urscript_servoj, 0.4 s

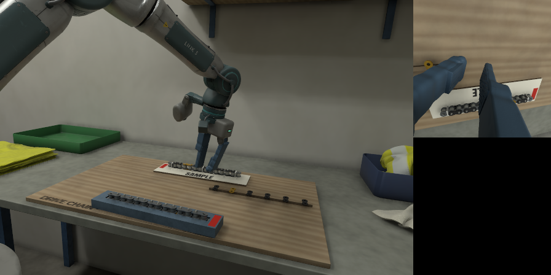R joints 42 36 84 13 64 -22, 510 -370 95, 9 19 -98, 44 87 21, 25. Torso joints 64. Base. Camera -247 -481 345, 97 13 -22, 14 -99 5
servoj([0.7405, 0.6337, 1.4636, 0.2276, 1.1146, -0.3863])
rq_move(184)
set_torso([0.064])
set_base([0.000, 0.000, 0.0000])

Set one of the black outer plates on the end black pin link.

servoj([0.7526, 0.8269, 1.1951, 0.2141, 1.2519, -0.6376])
